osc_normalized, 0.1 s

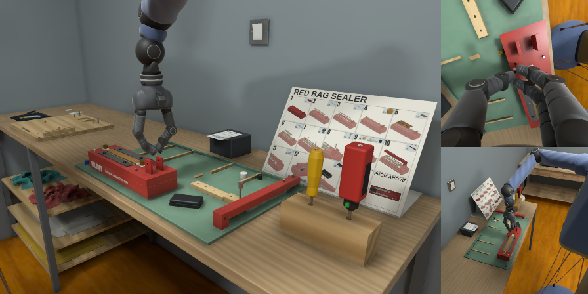R 619 -64 120, -1 0 -100, -99 16 1, 0, tips 0 -10 176, 15 12 178, -15 9 177. Camera 260 -917 406, 54 79 -30, 82 -57 0

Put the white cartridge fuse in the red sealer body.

[-0.007, -0.009, -0.010, 0.000, 0.000, 0.000, 1.00, 0.000, 0.000, 0.000, 0.000, 0.000, 0.000, 0.000, 0.000, 0.000]
